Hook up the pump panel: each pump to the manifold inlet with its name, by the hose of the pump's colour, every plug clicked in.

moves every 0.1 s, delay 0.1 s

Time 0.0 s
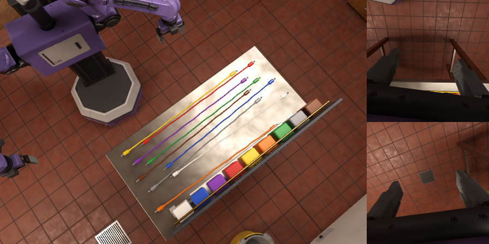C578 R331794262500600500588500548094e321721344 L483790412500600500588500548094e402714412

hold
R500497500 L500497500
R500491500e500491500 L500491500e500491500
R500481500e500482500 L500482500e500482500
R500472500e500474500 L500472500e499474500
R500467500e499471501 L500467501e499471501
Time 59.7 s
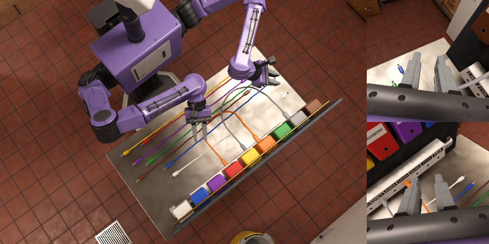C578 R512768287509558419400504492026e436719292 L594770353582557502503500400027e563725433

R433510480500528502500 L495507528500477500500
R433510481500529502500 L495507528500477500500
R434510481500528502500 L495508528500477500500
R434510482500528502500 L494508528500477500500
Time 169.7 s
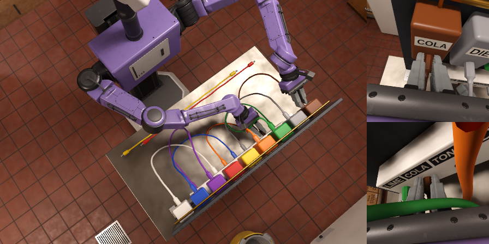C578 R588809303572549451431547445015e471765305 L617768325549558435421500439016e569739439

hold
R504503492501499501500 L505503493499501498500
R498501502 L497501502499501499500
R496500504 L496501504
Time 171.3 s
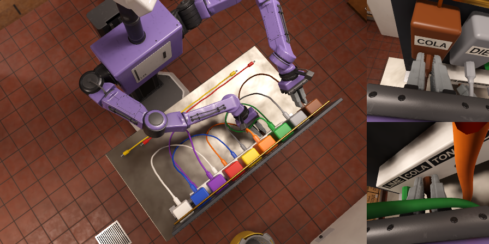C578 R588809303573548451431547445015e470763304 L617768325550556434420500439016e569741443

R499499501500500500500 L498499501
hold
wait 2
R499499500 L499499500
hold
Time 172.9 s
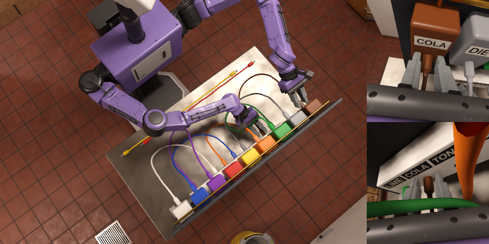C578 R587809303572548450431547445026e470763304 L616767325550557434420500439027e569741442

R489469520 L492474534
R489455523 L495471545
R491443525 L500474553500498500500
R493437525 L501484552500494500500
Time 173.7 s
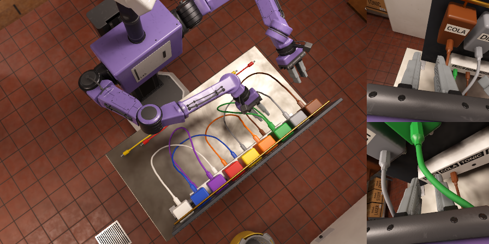C578 R583782315572550452431547445026e468747304 L614758348555557439426500433027e564752459

R479452514500506502500 L488518522500479500500
R464471505500511504500 L488518522500479500500
R449492494501517506500 L487518521500479500500
R437507486501522508500 L487518521500478500500
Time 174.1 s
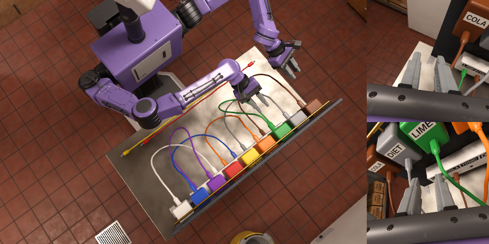C578 R576765321568552448426545450026e466737307 L610765356568557455445500417027e563755461

R429517481501525509500 L486518520500478500500
R425520479501526510500 L486519521500478500500
R424521479501526510500 L486519522500479500500
R424522479501527510500 L486519522500479500500
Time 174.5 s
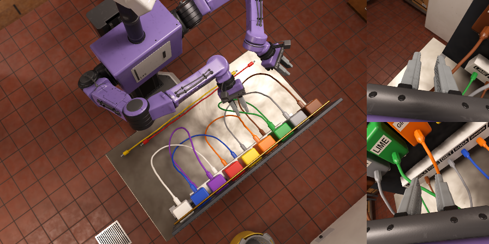C578 R558768316551557436414540467026e460729304 L607770362576557470463500407027e564755461

R424522480501527510500 L486519521500479500500
R423522480501527510500 L486519521500479500500
R423521481501527510500 L486519520500479500500
R422521482501527510500 L487519520501478500500
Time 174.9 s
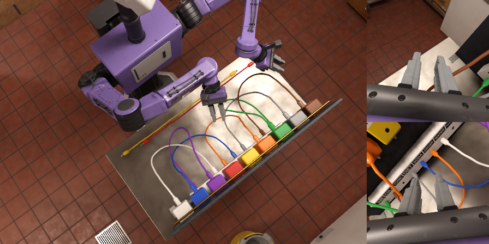C578 R532776309523562425405530495026e454723302 L602776369581557489487500401027e564753459

R423520482501528510500 L486519520501478500500
R423521482501528510500 L486519520501478500500
R423521483501527510500 L486519520500479500500
R423521484501527510500 L485519521500479500500
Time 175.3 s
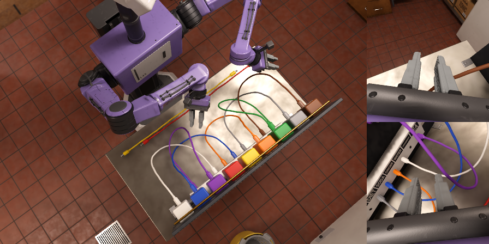C578 R508782304495564423405520523026e448719299 L598782375582557508510500401027e566747454

R423520484501527510500 L484519522500479500500
R423519485501527510500 L483519523500479500500
R423519485501527510500e474501482 L482519524500478500500
R424520486501527510500e473499485 L482519524500478501500
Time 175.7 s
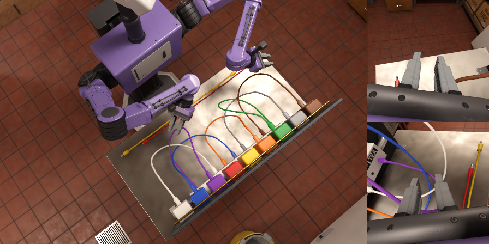C578 R485788299468563429413511548026e441719294 L593788382578557526532500405027e567741449

R425520487501527510500e472501484 L481519523500479500500
R432526490501525509500e477510481 L481525522500481500500e502489482
R447536496501520507500e489523478 L481536519500484500500e504492478
R464550502501515505500 L481548515501487501500e507500474
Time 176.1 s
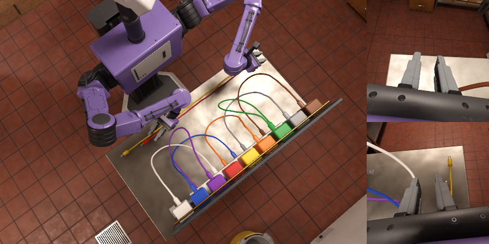C578 R465793295447559439426503568026e433720289 L588794388571557541550499413027e567738444

R481563508501510503500 L481561511501491501500e512515470
R493565511500507502500 L482565508500494501500e514525471
R499558512500505501500 L485559506500496501500e514528476
R500543510 L488544504
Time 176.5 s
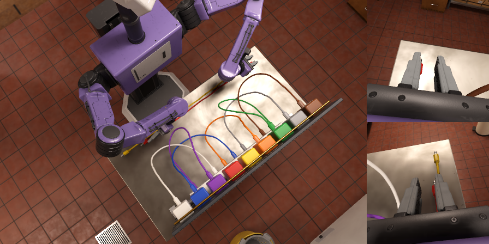C578 R457810296437557448436500577026e436733282 L582810392566557549560500420027e570740435

R500526507 L492526503
L495512501499499500500
hold
hold
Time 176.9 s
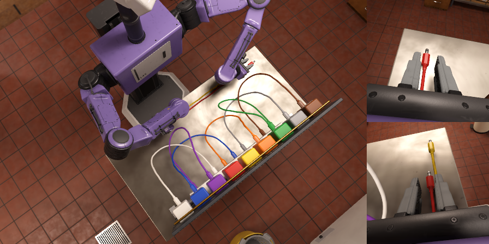C578 R457821299435557449438500579026e441742281 L579822393565557551562500421027e573746430

hold
hold
R495507496 L505506505
R489514492 L511513509
R485522488 L515520512
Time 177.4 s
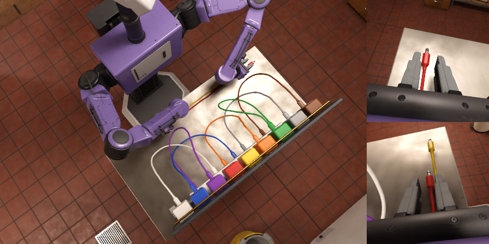C578 R457822299435557450438500579026e441742280 L579822393564557551562500421027e573746430

R486524487 L515524512
R493521487 L511522509
R499515487 L506519506
R504510490 L503513502500501500500
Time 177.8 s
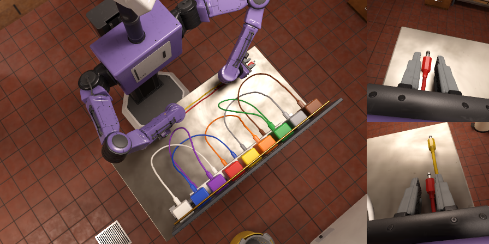C578 R453829295435557450438500579026e438747278 L584829397564557551562500422027e573750434

R504507492 L501508500
R504508493
R504509493
hold
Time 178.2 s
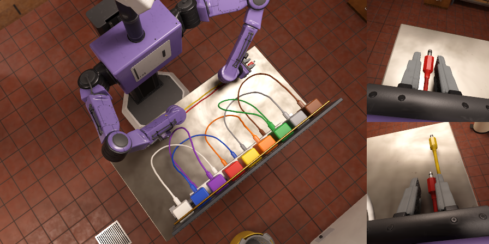C578 R453830294434556450439498579028e439748278 L584832398565557550561500421027e574752433

R503509494 L501501498
R503509493499499497472 L501501498500500500474
hold
L499499501500500500500
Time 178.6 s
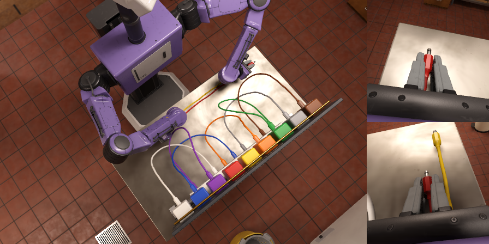C578 R454832292435557450439499579016e439749278 L584832397565557550561500421016e573752434

hold
hold
hold
hold
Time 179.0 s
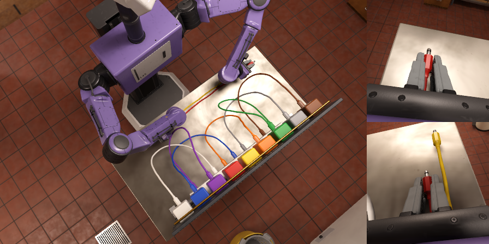C578 R454832292435557450439500579015e439749277 L584832397565557550561500421016e573752434

R500490500 L499491500
R500479500500499500500 L498480498
R501463498500496500500 L495463491500502500500
R502450496500494500500 L491450482500505500500
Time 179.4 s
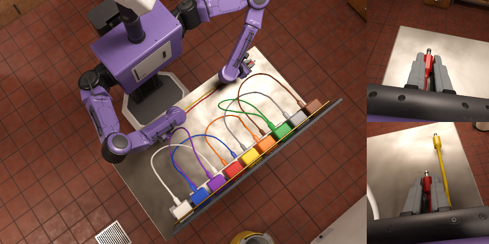C578 R454829292436557449438500579015e438747278 L584829397565557550561500421016e573751434

R503442493500490500500 L486442471500508500500
R503438491500488500500 L483439463500510500500
R503437490500486500500 L481438458500512500500
R504437490500485500500 L479437457500513500500
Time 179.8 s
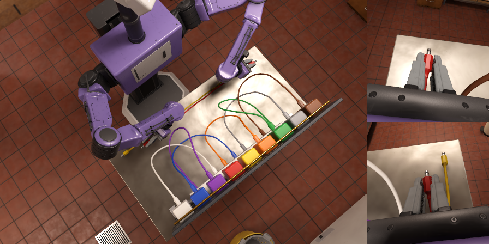C578 R455811290442558443430500572015e433733280 L580812388569558544554500416016e571742433

R504437490500485501500 L477436459500513500500e481457478
R505437491499485501500 L474436461500513499500e479455481
R506439490499484500500 L472438462500514499500
R509444489499483500500 L471443462500515500500
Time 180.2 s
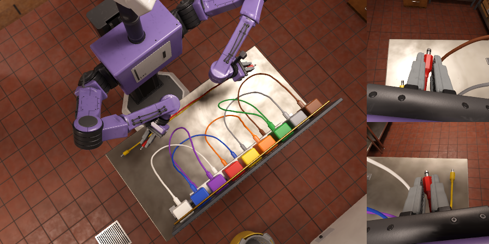C578 R456792287451558434420500560015e422718287 L573792375574558534542500409016e567729426

R515455487500481500500 L473453457499518500500
R523466486500479500500 L476465451498521501500
R529476484500477499500 L478475446498524501500
R534482483499475499500 L480481443497526501500
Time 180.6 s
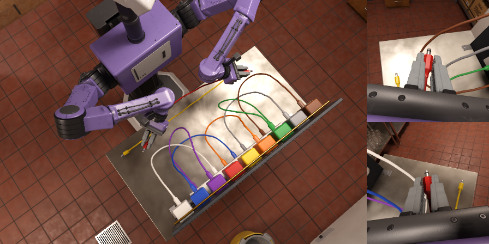C578 R461778283466558426409500542015e412709293 L565777362579558519524499403016e561719421

R535485483499474499500 L480483441497527501500
R535486483500474499500 L479484441496528501500
R535486484500474498500 L478484441496528501500
R535486484500474498500 L478484441496528501500
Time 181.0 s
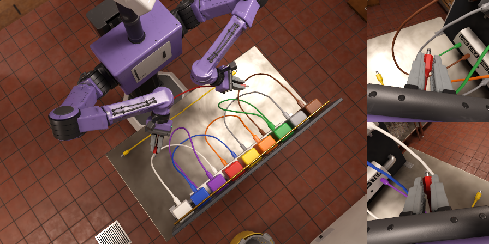C578 R472773278487558419401501516015e408710293 L558772344581559495496496400016e560719415

R536486485500474498500 L478484440496528501500
R536486485500474499500 L478484440496528501500
R536486485500474499500 L478484440496528501500
R535486485500474499500 L477484441496528501500
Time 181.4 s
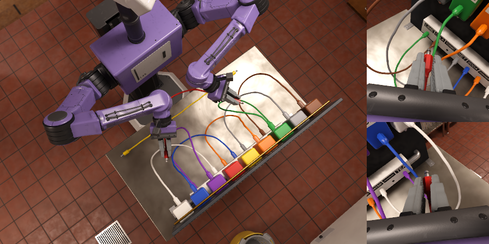C578 R483769273511558419401502488015e402713289 L551767326575559470467493406016e561721409

R535486486500474498500 L477484441496527502500
R535486486500474498500 L476484441496527502500
R535486487500474498500 L476484441496528501500
R535489487500475498500 L476484443496527501500
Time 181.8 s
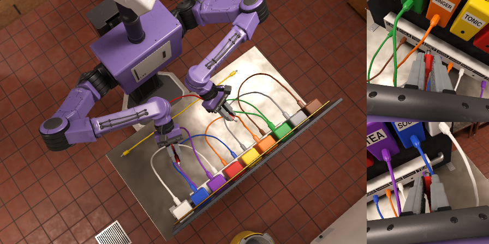C578 R494765268533558426408503462015e397719285 L544762307562559448442489419016e562725403

R531500487500478498500 L479488448496524501500
R527515487500482499500 L482493453497519501500
R521537486 L486505454498513501500
R517556485 L489515453
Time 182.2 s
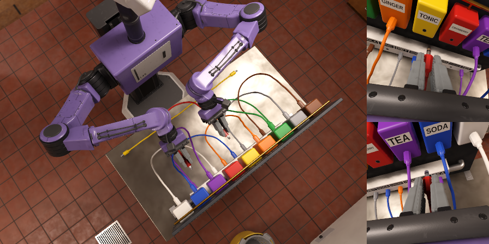C578 R503764265548557434418504443015e395725281 L538758293548558434426487435016e562730396

R514569485 L492524451
R513575485 L495527451
R515576488 L500524458
R517574491 L504519468
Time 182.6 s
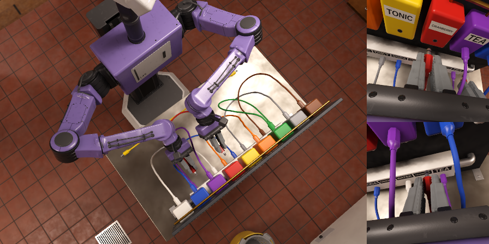C578 R509785259552557436421504439015e400732277 L534764277543558431422486439016e559734386

R522565494 L506512480
R524554496 L506507490
R522539496
R516525495
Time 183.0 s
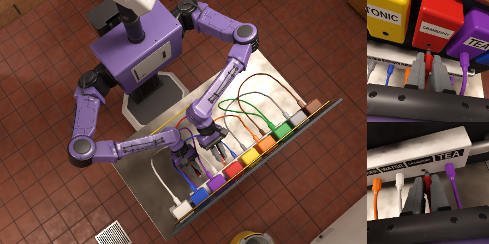C578 R514803257552557436421504439015e410739273 L536768270543557430422486440016e556737380

R509513496
hold
hold
L500500500
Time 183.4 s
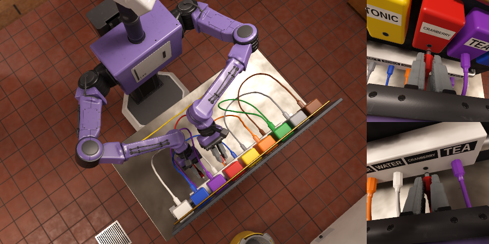C578 R518809256552557437421504439015e416743273 L536768270543557430422486440016e556738380

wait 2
R503500496 L503500496
R506500492 L506500493
R509500489 L508500489
R509500488 L509500489
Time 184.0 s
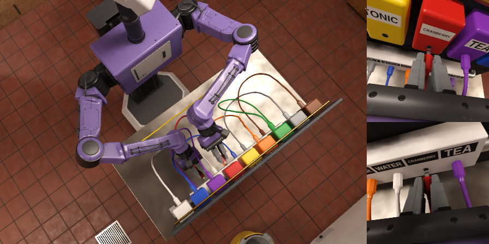C578 R519809255552557436421504439015e416743273 L537768269543557430422486439016e556738379

R507500490 L507500491
hold
R504500495500500499500
hold
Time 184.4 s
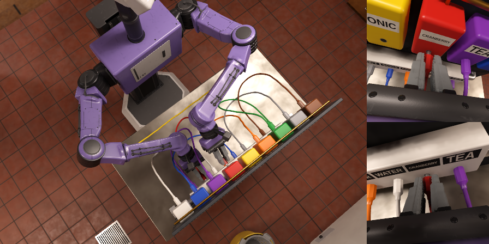C578 R521809253551558437421504439015e417744273 L538768267543558431422486439016e555739378

hold
hold
R507502490 L508502491499500499500
R511503484499500499500 L512503486498500499500
R513504480 L515504483
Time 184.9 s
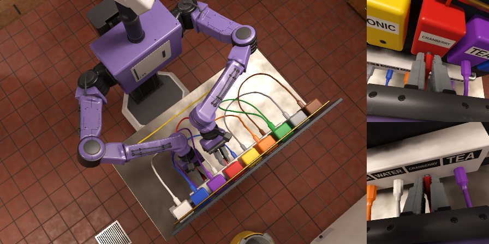C578 R521809253552558437421505439015e417744273 L539768267543558431422486439016e555739378

R515505478498500498500 L517505481498500499500
R514505479 L517505481
R512505481
L514505484
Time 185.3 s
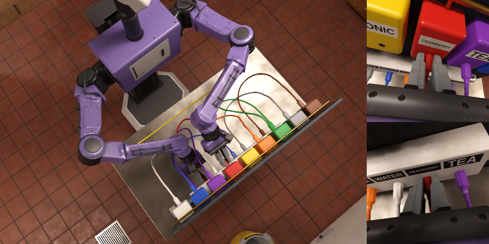C578 R522809251552558437421505439015e419745273 L540768265543557430422486440016e555740377

hold
hold
hold
R504503492499500499500 L505503495499500499500
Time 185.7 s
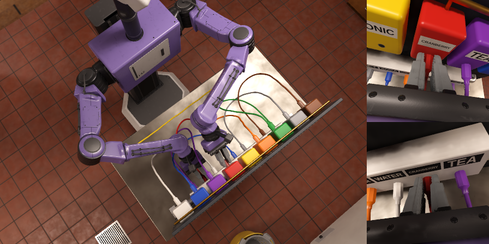C578 R522809251552558437421505439015e419745273 L540768265543557430422486440016e555740376

R498501502 L498501503
R496500504 L496500505499500500500
L496500505
L497500505500500500500
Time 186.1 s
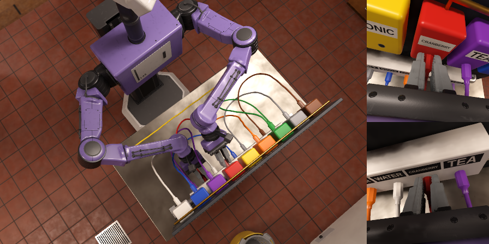C578 R522809251552557437421505439015e417744272 L540768265543557430421486440016e556739378

hold
hold
hold
R499498502500500500500 L499498502500500500500 B500500500
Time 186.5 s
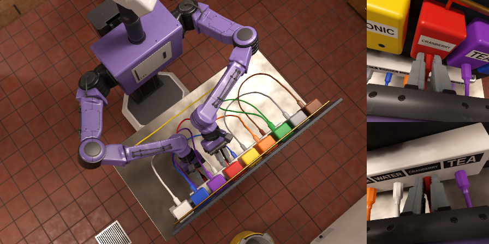C578 R522809251553557437421505439015e417744272 L540768265543556430421486440016e556739378

hold
hold
hold
R499499501 L499499501
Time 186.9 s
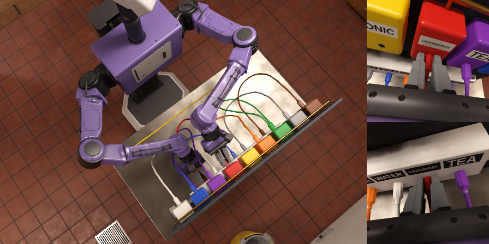C578 R522809251553557437421505439015e417744272 L540768265543556430421486440016e556739378

hold
hold
hold
R499499501500500500511 L499499501500500500511
hold
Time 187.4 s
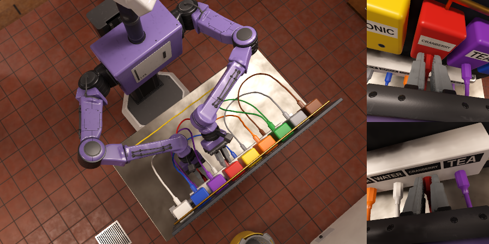C578 R522809251553557437421505439015e417744272 L540768265543556430421486440016e556739378

hold
L500500501
R499499501 L500499502
R495496505 L497494509
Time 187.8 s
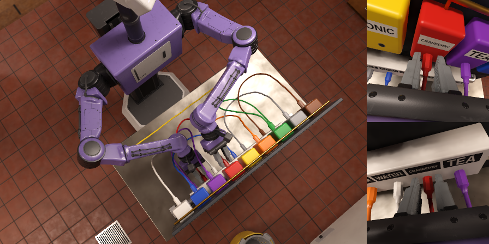C578 R521809252553557437421505439026e417744272 L539768266543556430421486440027e556739378

R488489509500501501500 L493486518
R479478511 L492477531
R472466511 L495471542
R470455510500500500500 L502472552501498500500
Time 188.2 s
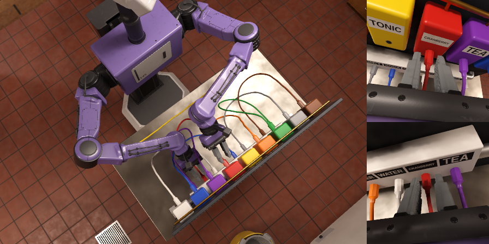C578 R518805254552557437421505439026e414742273 L538763271543556430421485440027e557736381

R472448509 L508479557501496500500
R478441511 L512491556502491500500
R483437512 L514503552502486500500
R487435514 L515512548502482500500
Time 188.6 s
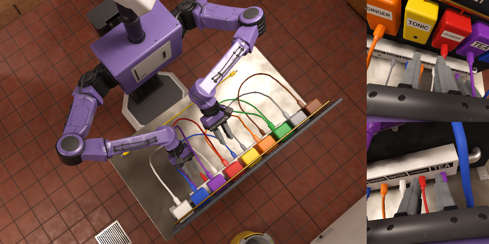C578 R509789257552557437421505439026e403736275 L540758288547557432424486436027e562731393

R487436514 L515518545502480500500
R486441514500502500500 L515520543503479500500
R483451513500505500500 L515521543503478500500
R476471511500512501500 L514521543503478500500
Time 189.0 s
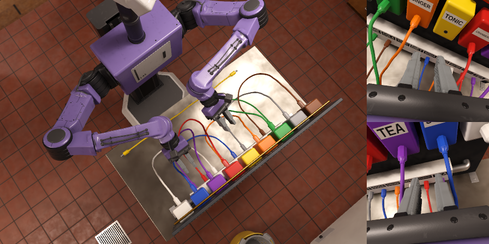C578 R506772261552557437421505439026e396729279 L543762300558558442437487424027e562728399

R469491508500518501500 L514521543503478499500
R464508506500523501500 L514521543503478499500
R461517505500525501500 L514521543503478499500
R459521505500527501500 L514521544502478500500
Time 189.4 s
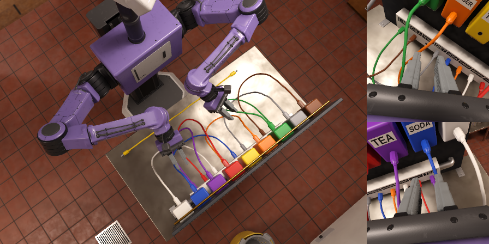C578 R497766264542557430412505452026e394724282 L548768313569559458455490411027e561725402

R458522505500527501500 L513520544502478500500
R458522505500528501500 L513520544502478500500
R458523506500528501500 L512520544503478500500
R457523506500528502500 L512521544503478500500
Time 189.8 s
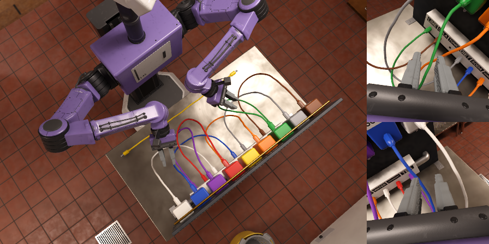C578 R483773265517558420402504482026e396720284 L552775329577560478479492403027e561723404

R457523507500528502500 L511521544503478499500
R457523507500528502500 L511520544503478499500
R457522508500528501500 L511520544503478499500
R458522508500527501500 L511520544502478500500
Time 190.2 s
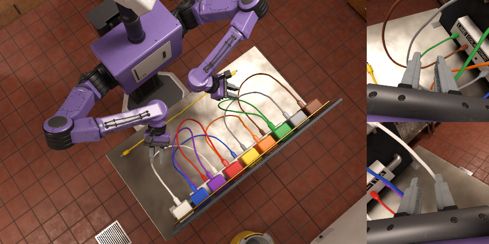C578 R472779267496558419400503507026e400717286 L555781340580559496499494400027e560722405

R458522509500527501500 L510520544502478500500
R458522509500527501500 L510520544502478500500
R458522510500528501500 L510520543503479500500
R458522510500528502500 L509520543503479499500e504503508
